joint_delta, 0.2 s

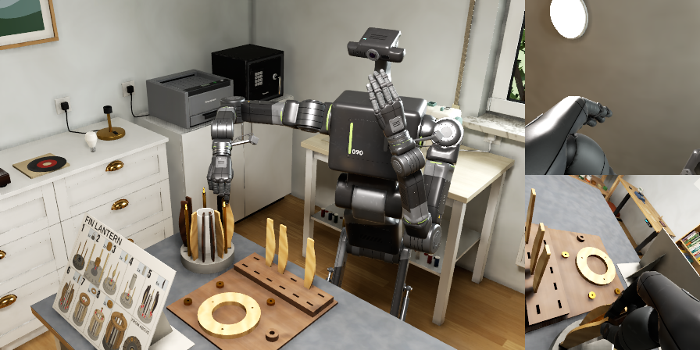R joints 118 104 -114 126 86 -57 2, 345 -392 1070, 4 3 -100, 93 37 5, 0, tips 16 38 124, 17 54 125, 7 45 63, -10 43 56, -22 41 51. L joints 29 -2 -18 136 -60 24 -167, 220 38 1453, -58 -62 53, -64 -4 -76, 96, tips 15 12 123, 21 -106 124, 4 -106 125, -13 -107 122, -28 -104 102. Torso joints 380. Base. Camera 1668 295 1885, -83 -35 -44, -39 92 0

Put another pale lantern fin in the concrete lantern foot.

R495501494501494509500500t501509497i502490497m500499500r500500500l500499500 B500500500
